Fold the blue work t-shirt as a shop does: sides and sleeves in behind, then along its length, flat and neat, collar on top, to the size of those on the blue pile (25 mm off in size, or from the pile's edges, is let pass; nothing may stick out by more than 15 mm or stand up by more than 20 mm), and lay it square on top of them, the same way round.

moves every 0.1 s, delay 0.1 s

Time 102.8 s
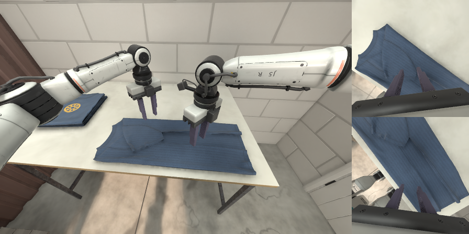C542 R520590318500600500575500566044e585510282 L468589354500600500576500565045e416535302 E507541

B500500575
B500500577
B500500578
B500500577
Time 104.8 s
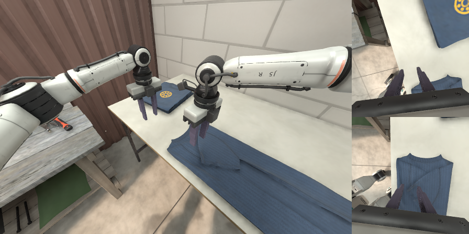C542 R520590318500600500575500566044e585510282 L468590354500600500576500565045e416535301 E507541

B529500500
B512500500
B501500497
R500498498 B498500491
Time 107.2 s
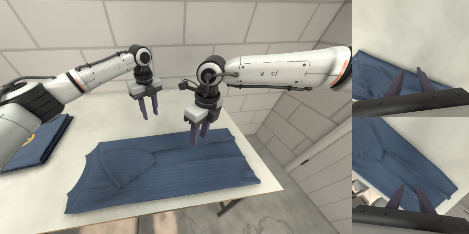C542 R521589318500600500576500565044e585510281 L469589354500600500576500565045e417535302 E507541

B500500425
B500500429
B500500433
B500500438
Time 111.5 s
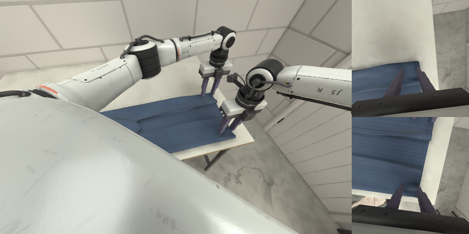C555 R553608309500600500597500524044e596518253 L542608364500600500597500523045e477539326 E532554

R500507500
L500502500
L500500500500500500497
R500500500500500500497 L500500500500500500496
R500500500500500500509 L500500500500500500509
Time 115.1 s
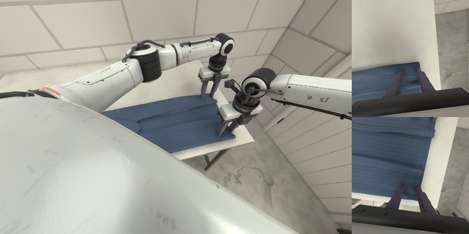C555 R553612310500600501597500524034e596520254 L542611365500600501597500523042e477541326 E532554

R497502499500500500495 L496504499500500501494
R496503499 L496504499500500501500
R497503499500500500495 L496505499499500501496
R497503499 L496505499
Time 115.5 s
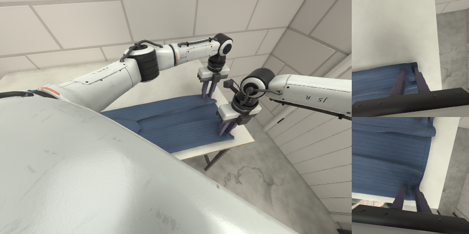C555 R551612310500600501597500523024e596520254 L541611364500600501597499523025e475542327 E531554

R497503499499500500495 L496505499499500501494
R497503499 L495505499
R497503499500500501495 L495505499500500500495
R497503499500500501500 L495505499
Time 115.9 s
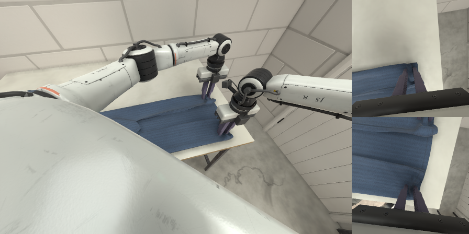C555 R550612309500600500597499523015e595520254 L540612364500600500597500523015e473542328 E532554

R498504499
R498504499
hold
hold
hold
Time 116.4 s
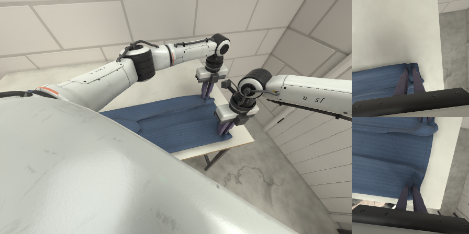C555 R550612309500600501597500523015e595520254 L539612364501600501597499523015e472542328 E532554

R497503499499500500492 L496505499499500501493
R496503498499500500492 L494505499499500501493
R497504498499500500492 L495505499500500501493
R498504499 L498505500500500501500
L498505500
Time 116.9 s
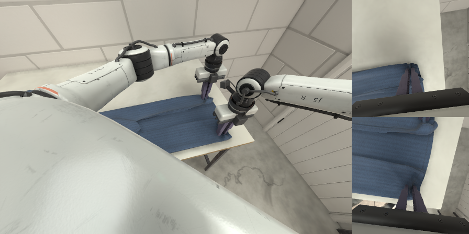C555 R549612309501600500597499523015e595520255 L538612364501600501597499523007e471542328 E532554

R499503499500500501500
hold
R499504499500500500493
R499504499499500500500
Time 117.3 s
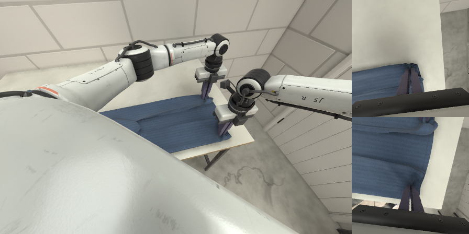C555 R549612309500600501597500523005e595520255 L538612364501600501597499523007e471542328 E532554

hold
hold
hold
R500500501500500500500 L500501501500500500500
hold
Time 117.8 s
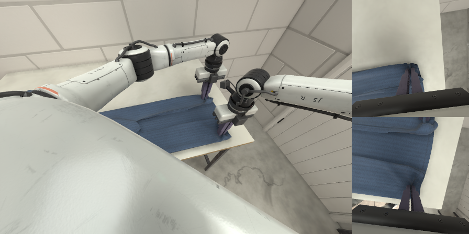C555 R549612309500600500597499523005e595519255 L538612364501600501597499523007e471542328 E532554

R500501500500500500495 L500502500500500500495
hold
hold
hold
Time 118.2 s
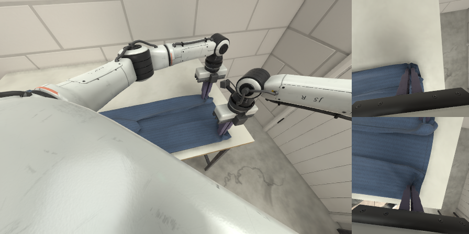C555 R549612309501600501597499523003e595519255 L538611364501600501597499523007e471542328 E532554

R500500500 L500500500
hold
hold
hold
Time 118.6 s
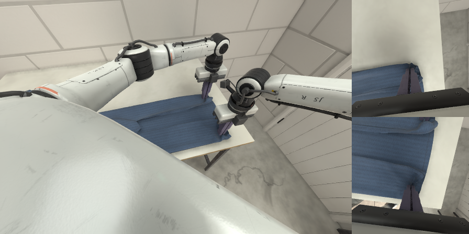C555 R549611309500600501597499523003e595519255 L538611363501600501597499523004e471542328 E532554

R500501500500500500510 L500501500500500500510
R500501500500500500507 L500501500500500500506
hold
hold
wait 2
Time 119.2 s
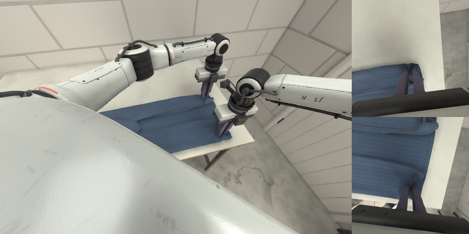C555 R549612309500600501597499523009e595519255 L538611363501600501597499523010e471542328 E532554

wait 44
R500500500500500500495 L500501500500500500495
R500500500500500500495 L500501500500500500495
R500501501500500500495 L500501500500500500495
hold
hold
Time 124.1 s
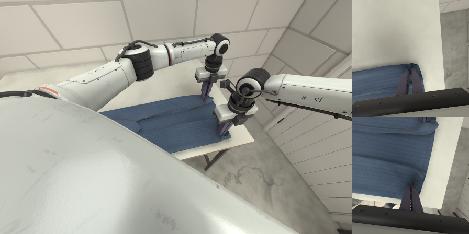C555 R549612309501600501597499523003e595519255 L538611363501600501597499523004e471542328 E532554

R500500500
hold
hold
L500501501500500500490
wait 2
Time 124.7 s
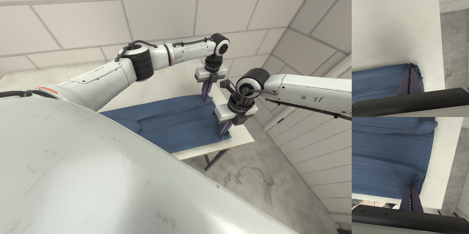C555 R549612309501600501597499523003e595519255 L538611364501600501597499523004e471542328 E532554

hold
hold
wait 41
R501498499 L499499500
R501495499 L499495500
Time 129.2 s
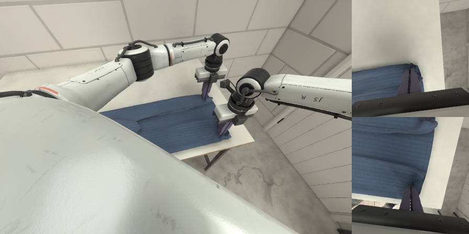C555 R549611309501600501597499523003e595519254 L538611363501600501597499523004e471542328 E532554

R501488500500499499500 L500488500500500499500
R502481500500499497500 L501482500500500498500
R502478500500500497500 L502479500500500497500
R502478500500500498500 L503478500500500497500
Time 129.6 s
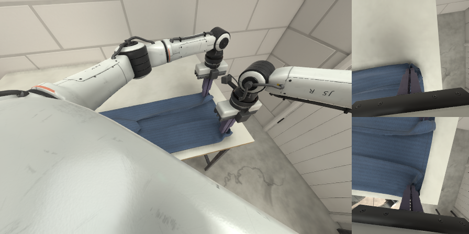C555 R550604309504600501597496524003e594515254 L538604363504600501597496523004e469540330 E532554

R503479500500500498500 L502478501500500498500
R503479500501500497500 L502479501501500498500
R502479501501500497500 L502479501501500497500
R502480501500500498500 L502480500
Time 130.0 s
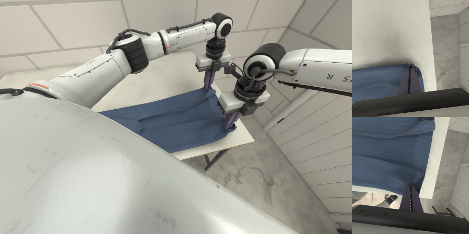C555 R551595309507600502597492524003e594509253 L539595364507600502597492523004e467536331 E532554

R502483500500500498500 L502484501500500498500
R501488500 L502488501
R501494500500500499500 L500494500
L500498500
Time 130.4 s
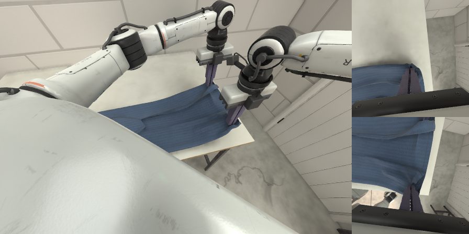C555 R551589309509600502597490524003e593506252 L540589364509600502597491523004e466534331 E532554

hold
hold
hold
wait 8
R501494501500500499500 L502494500501500499500
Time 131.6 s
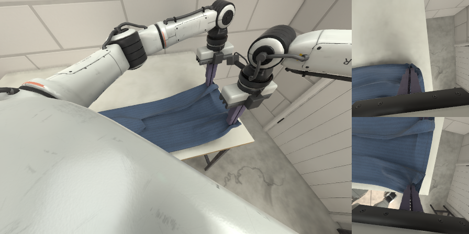C555 R551589309509600502597490524003e593506252 L540589364509600502597491523004e466534331 E532554

R504487501501500498500 L504488501501500497500
R506480501501500496500 L506480501501500496500
R507475502501500495500 L508475501501500495500
R507473503501500495500e497493499 L509472501502500495500e499486501
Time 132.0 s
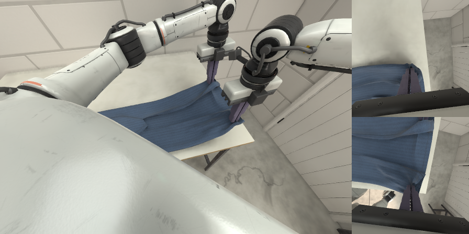C555 R553583309514599503596486523003e592502251 L542583364513599503596486523004e466531331 E532554

R507473502501500495500e495483495 L508472501502499495500e499485500
R508473502501500495500e492478494 L508472502501500495500
R507472502502499495500 L507472501501500495500
R506473502501499495500 L506473501502500495500
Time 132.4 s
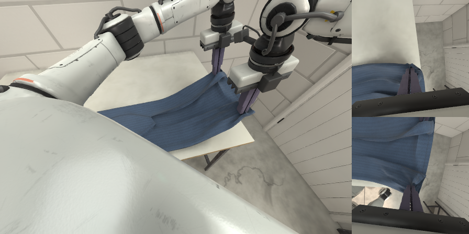C555 R556571310521598505595478523003e590495249 L545571365521598505595479523004e466525331 E532554

R506472502501500495500 L506472501502500495500
R505472502501500495500 L505473502501500495500
R505473501502500495500 L506472501501500494500
R505473501502500494500 L506472501502500494500
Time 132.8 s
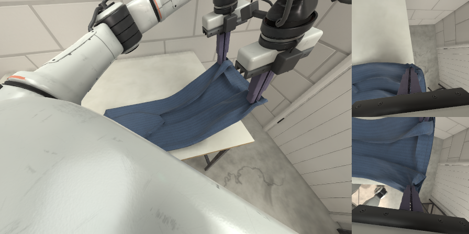C555 R559558311528596507593471523003e587489247 L548559365528596507593471523004e465521331 E532554

R505472501501500494500 L505472501502500494500
R504472501501500494500 L504472501502500494500
R504472501502500494500 L504472501501500494500
R503471501502500494500 L504471501501500494500
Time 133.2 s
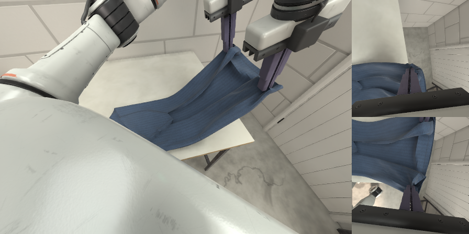C555 R561546312536593510590463523003e582483246 L550546366536593510590462522004e464517331 E532554

R503472501501500494500 L503473501502500494500e497488500
R503478501501500495500 L502478501502500495500e497489500
R502485500501500496500 L501484501501500496500
R501492500 L501492501
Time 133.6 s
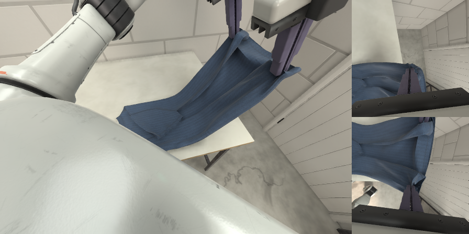C555 R562536312543589512587455522003e579479245 L551536366543589512587455521004e463513330 E532554

hold
hold
hold
hold
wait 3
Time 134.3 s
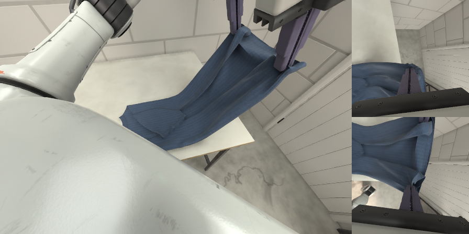C555 R562534312544589512586454522003e578479245 L551534366544589512586454521004e463513330 E532554

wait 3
R495500499500500501500 L494500498500499501500
R488500498 L487500497
R481500496499500502500 L480500496499500502500
R477500495499500502500 L475501495498500503500
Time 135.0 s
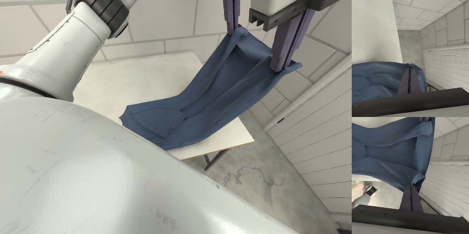C555 R557534311542590511587456522003e576479245 L546534365542590512587456522004e459513331 E531554

R475502495499500503500 L474501495499499503500
R475502495499500503500 L473502495499499503500
R475503496499499503500 L473502495498500503500
R476503496499499503500 L474503495498500503500
